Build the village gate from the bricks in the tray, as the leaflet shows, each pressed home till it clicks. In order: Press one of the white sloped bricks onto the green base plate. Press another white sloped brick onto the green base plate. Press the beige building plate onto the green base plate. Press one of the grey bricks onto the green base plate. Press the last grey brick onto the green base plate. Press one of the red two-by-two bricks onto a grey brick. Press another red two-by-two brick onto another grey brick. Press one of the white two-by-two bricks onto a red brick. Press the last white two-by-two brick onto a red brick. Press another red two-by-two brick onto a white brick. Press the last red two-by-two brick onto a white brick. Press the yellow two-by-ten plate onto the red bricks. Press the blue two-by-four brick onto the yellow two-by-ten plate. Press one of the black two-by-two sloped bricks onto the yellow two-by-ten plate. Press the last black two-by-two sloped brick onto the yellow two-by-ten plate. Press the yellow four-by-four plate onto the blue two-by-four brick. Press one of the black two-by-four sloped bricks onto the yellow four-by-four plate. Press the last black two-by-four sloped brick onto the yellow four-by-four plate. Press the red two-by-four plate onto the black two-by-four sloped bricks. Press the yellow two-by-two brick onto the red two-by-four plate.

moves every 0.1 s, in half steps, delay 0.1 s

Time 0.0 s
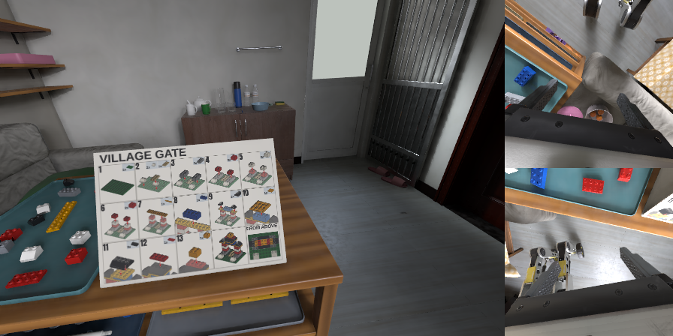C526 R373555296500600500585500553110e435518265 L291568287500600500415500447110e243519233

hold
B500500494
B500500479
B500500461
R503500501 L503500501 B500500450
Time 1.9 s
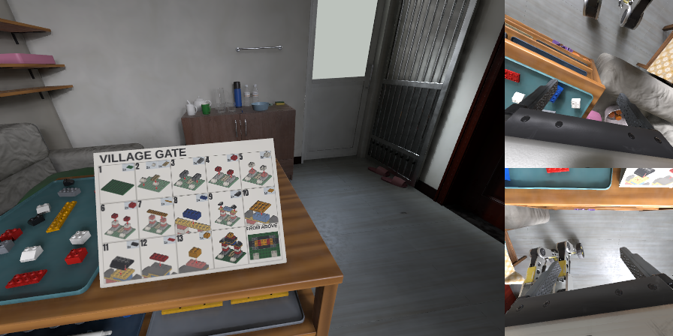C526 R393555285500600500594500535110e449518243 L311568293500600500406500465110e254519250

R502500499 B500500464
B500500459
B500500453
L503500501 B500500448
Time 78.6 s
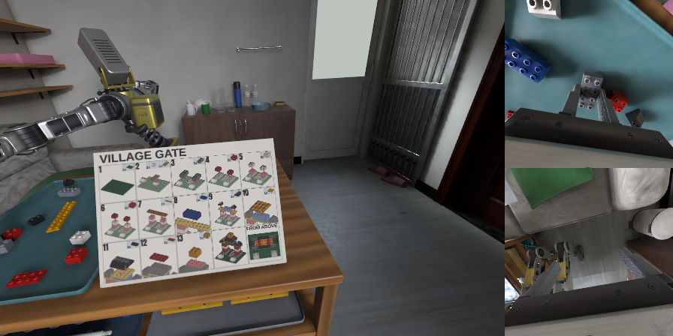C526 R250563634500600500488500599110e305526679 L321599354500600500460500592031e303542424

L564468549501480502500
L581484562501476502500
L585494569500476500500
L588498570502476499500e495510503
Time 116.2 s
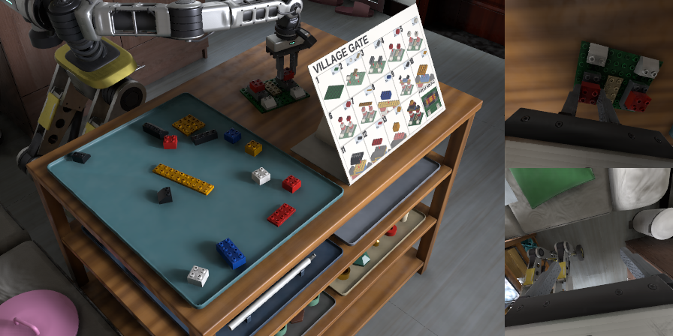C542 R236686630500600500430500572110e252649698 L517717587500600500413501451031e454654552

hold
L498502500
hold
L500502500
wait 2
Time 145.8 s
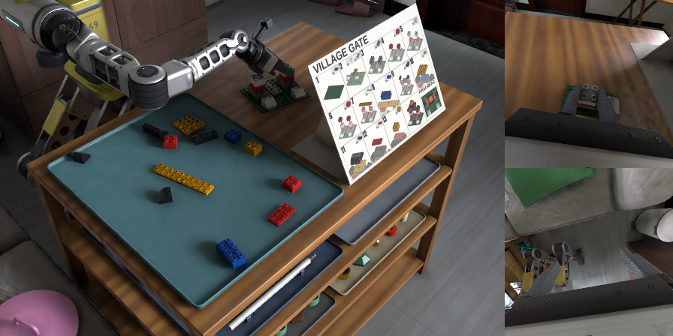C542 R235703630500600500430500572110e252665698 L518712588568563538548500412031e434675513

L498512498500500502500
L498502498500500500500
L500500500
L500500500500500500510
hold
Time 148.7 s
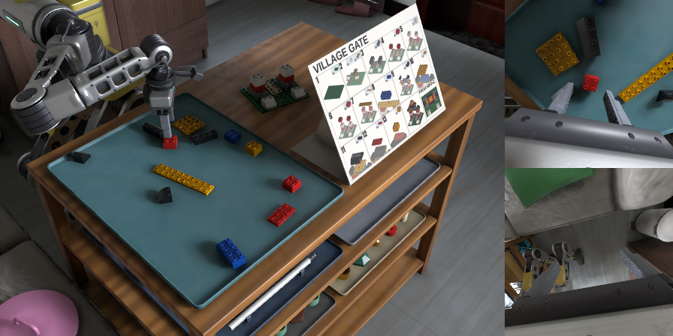C542 R235702630500600500430500572110e252665698 L439712521500600501501501400057e376673490

L500500500
L500504500
L500522498498500500500e496488501
L502542498e490482501
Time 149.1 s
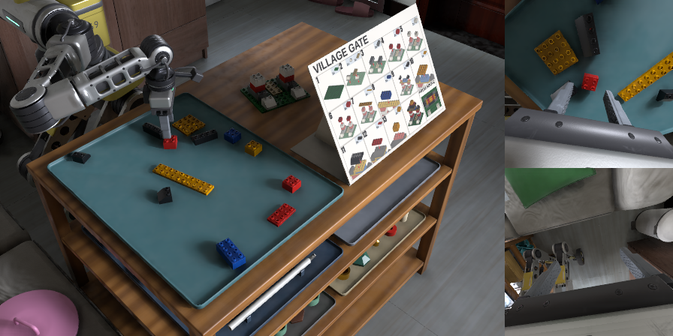C542 R236702630500600500430500572110e252665698 L439712521500600500501500400057e376673490

L500548498e490488501
L500542498
L500528500
L500518500
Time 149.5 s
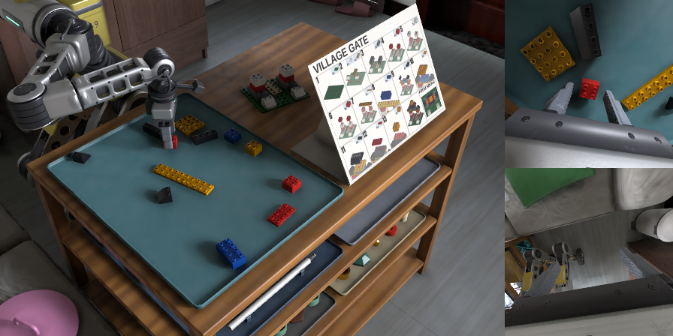C542 R236702630500600500430500572110e252665698 L439721521500600500501500400057e374671490

L500510500
L500506500
hold
hold
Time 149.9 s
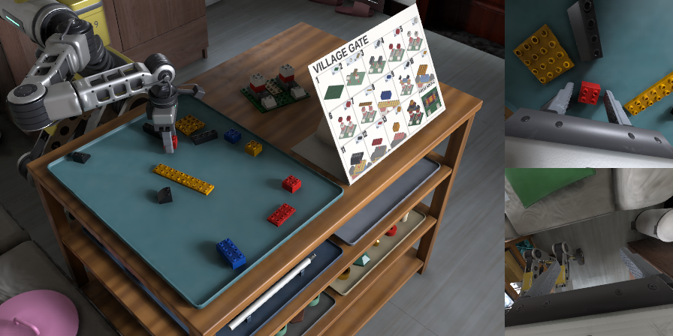C542 R236702630500600500430500572110e252665698 L439724521500600500501500400057e374671490

L500500500500500500460
L500500500500500500460
L500500500500500500460
L500500500500500500490
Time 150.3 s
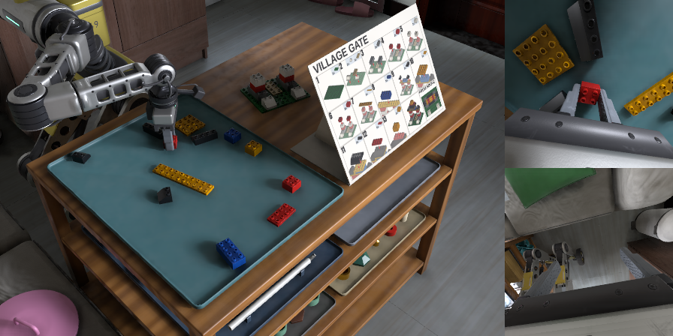C542 R236702630500600500430500572110e252665698 L439724521500600500501500400031e374671490

L500500500500500500490
L500500500500500500490
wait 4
L504476503500504500500
L509452509500508500500
L530448530500520500500
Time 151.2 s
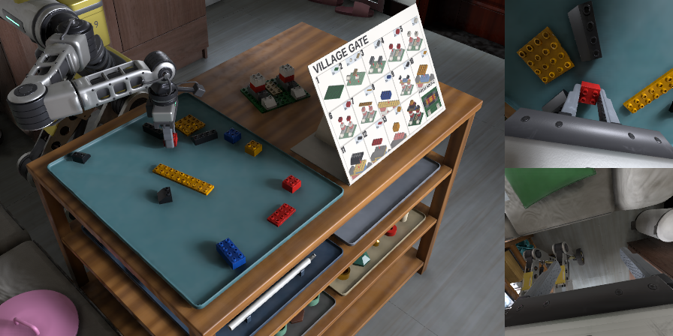C542 R236702630500600500430500572110e252665698 L440721521500600500499500400031e375671490

L554458552500532500500
L566468565500536500500
L569476570500538500500
L571480570500538500500
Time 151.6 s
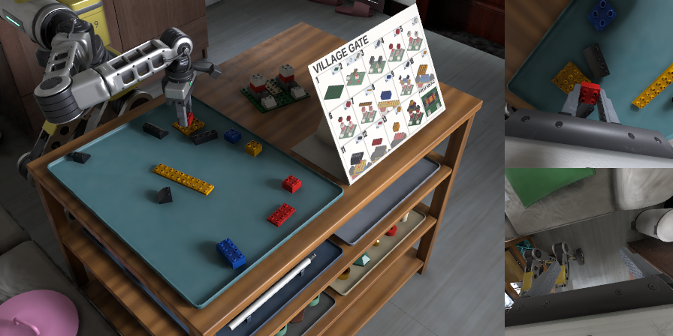C542 R236702630500600500430500572110e252665698 L451712532500600500477500403031e390667491

L571482570500538500500
L571482570500540498500
L571482570500540498500
L571482570500538498500
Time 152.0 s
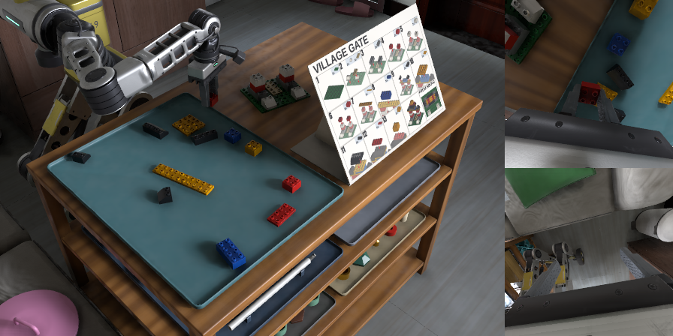C542 R236702630500600500430500572110e252665698 L466708547500600500450499413031e412667497

L572482568500538500500
L570482568500538500500
L569482570500538498500
L568482568500538498500
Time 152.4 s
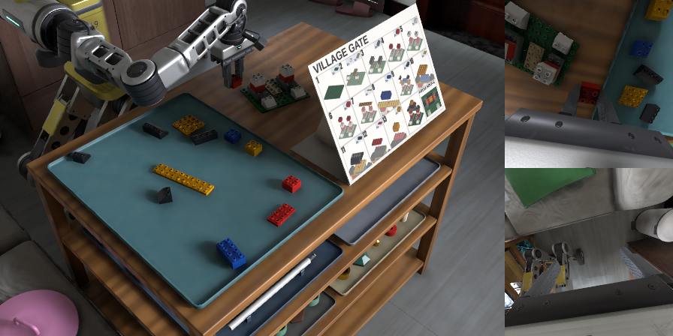C542 R236702630500600500430500572110e252665698 L481704562499600500428499430031e432671511

L564482563500534498500
L552486551500528498500
L537490537498520498500
L522494519498510500500
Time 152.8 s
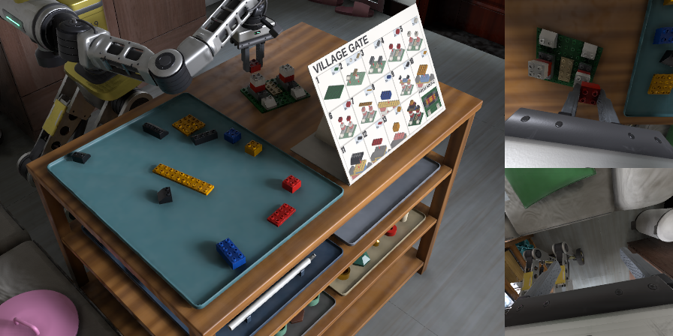C542 R236702630500600500430500572110e252665698 L494701574500600500414500449031e445674527

L507498507500504500500
hold
hold
L502510498500500498500
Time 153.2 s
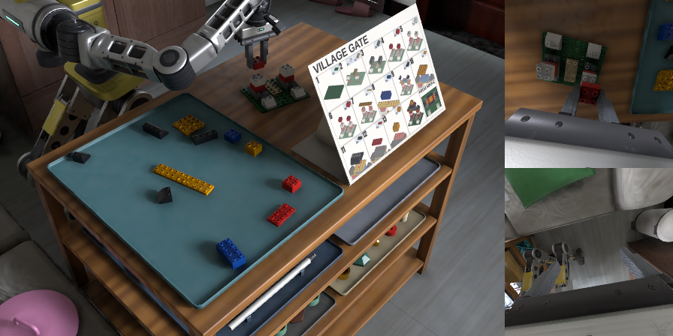C542 R235702630500600500430500572110e252665698 L495700576500600500412500452031e447674531

L502520498
L502526498500500498500
L502528500
L500524500
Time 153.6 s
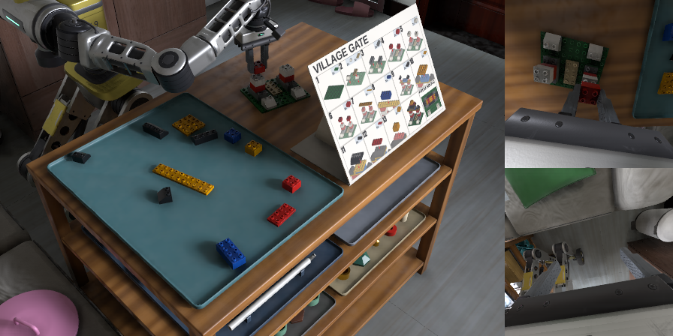C542 R236702630500600500430500572110e252665698 L496704576501600500412501452031e446675529

L498518500
L500508500
hold
hold
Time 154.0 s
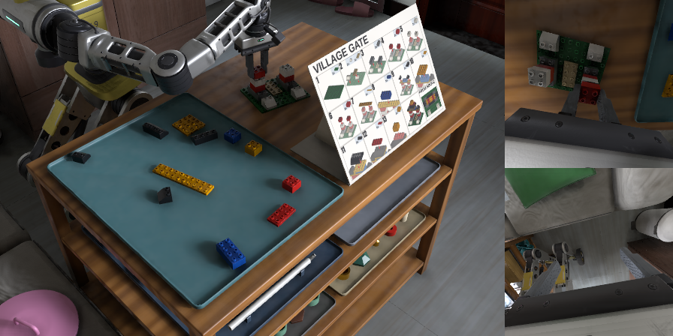C542 R236702630500600500430500572110e252665698 L496708576501600500412501452031e445675528

hold
L500500502
L500502502
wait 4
L500504500
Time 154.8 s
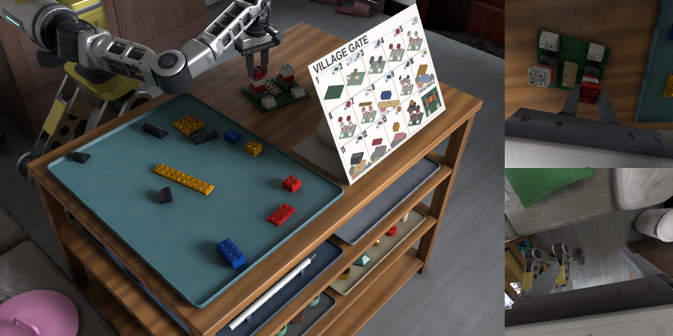C542 R236702630500600500430500572110e252665698 L496708576501600500412501452031e446675528

L500508500
L500510500
L500516500
L500522500
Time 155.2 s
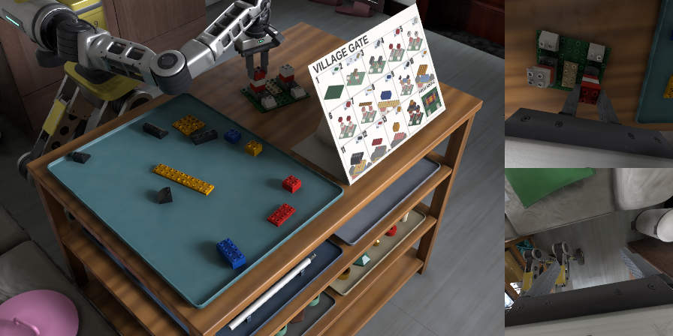C542 R235702630500600500430500572110e252665698 L496709576501600500412501452031e445675528

L500522500
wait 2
L500510500
L500502500500500500500
L500500500
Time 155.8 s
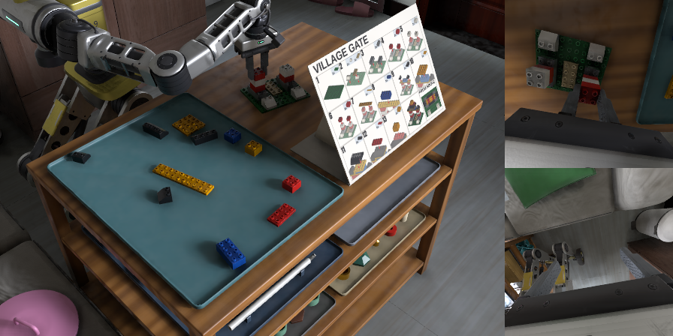C542 R235703630500600500430500572110e252665698 L496709576501600500412501452031e445675528

L500500500500500500510
hold
hold
hold
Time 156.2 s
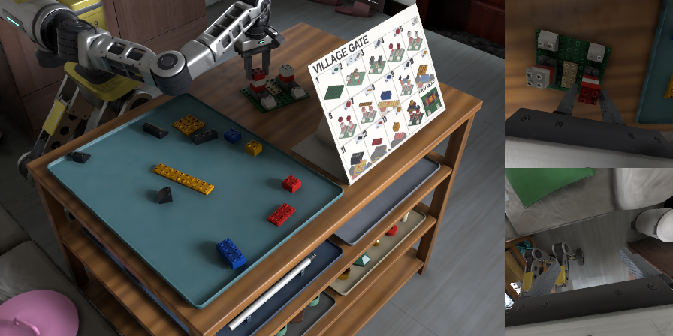C542 R236702630500600500430500572110e252665698 L496709576501600500412501452041e445675528

L500496500
L500476500
L500454498
L497446490498498500500
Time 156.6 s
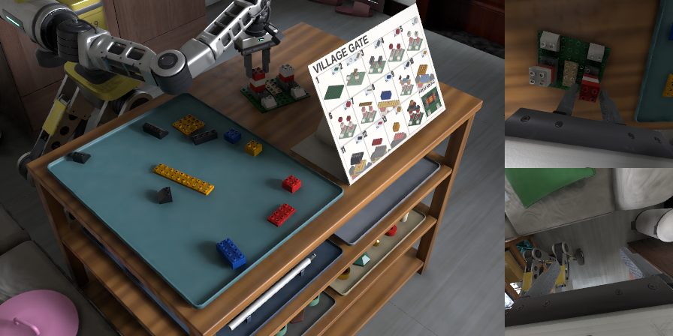C542 R236702630500600500430500572110e252665698 L496706576501600500412501452041e445675528

L496450481496496497500
Re500502500 L495454477494496497500e497478496
Re500504500 L493464465492496497500e489472480
L487486432491492495500e472484454
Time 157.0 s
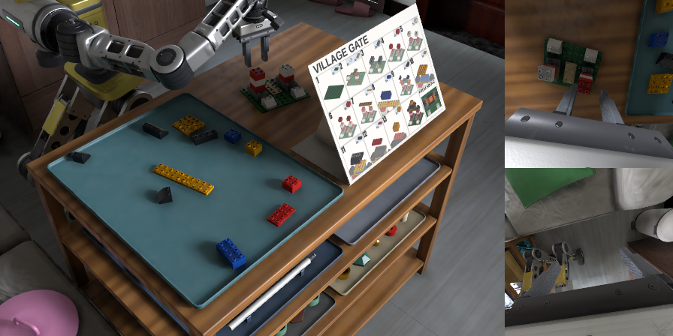C542 R236702630500600500430500572110e252665698 L495695572503600498413501450041e446672529

L483508403489490492521
L482520391487490492500
L488524391485490492500
L494524392487490492500
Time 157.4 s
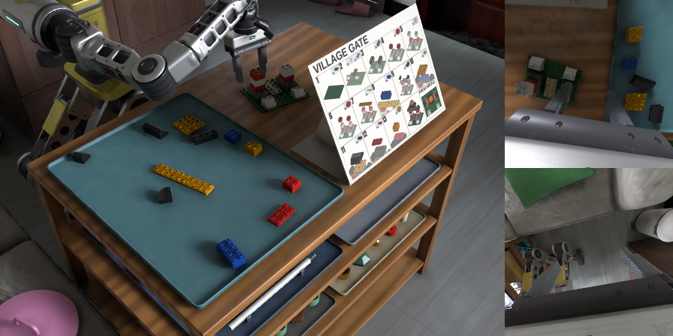C542 R236702630500600500430500572110e252665698 L491697552509599489417501444062e437671517

L498522391487490492500
L503522389487490492500
L508522392487490490500
L516520393487490490500e454506466
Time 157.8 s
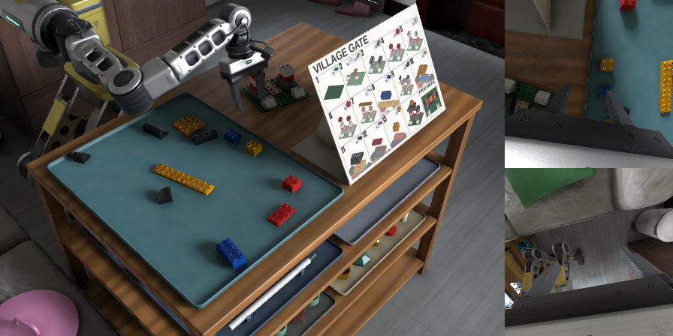C542 R236702630500600500430500572110e252665698 L492702529516597481422501438062e426672505

L524518394487490490500e465506475
L534518396487492490500e476506485
L546518399487492488500
L555518404487490488500
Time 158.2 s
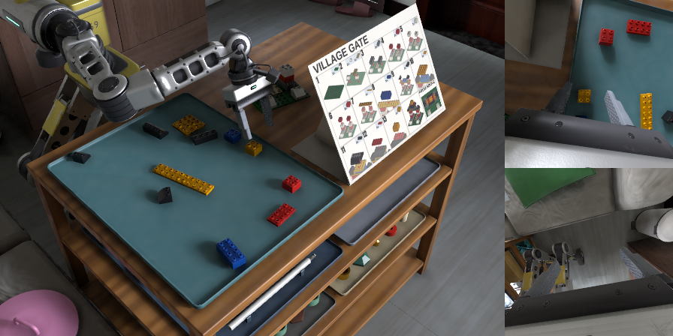C542 R236702630500600500430500572110e252665698 L497706506524593474426500433062e418673500

L559516409487490488500
L558514417489490489500
L552512428491492491500
L541508447493494491500
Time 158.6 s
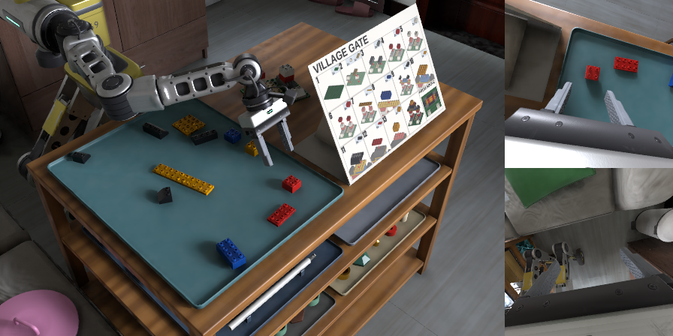C542 R236702630500600500430500572110e252665698 L509709487533589469431500427062e419673501

L529506466495496493500
L514502486
L506500497
hold
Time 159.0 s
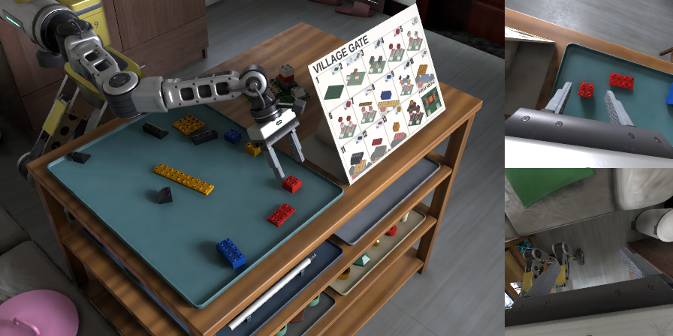C542 R236702630500600500430500572110e252665698 L514711481537587467433500426062e422673503

hold
L506522499
L511544495498502498500
L509550495
